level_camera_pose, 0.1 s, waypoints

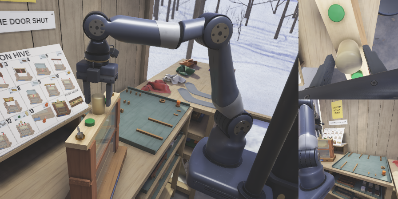R -132 297 582, 0 100 1, 99 0 -12, 55. Base. Camera 639, 4 43 90, 100 -9 0
R467574396500600501599500488055 B500500500

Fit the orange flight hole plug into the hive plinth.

R467567396500600501599500488055 B500501500
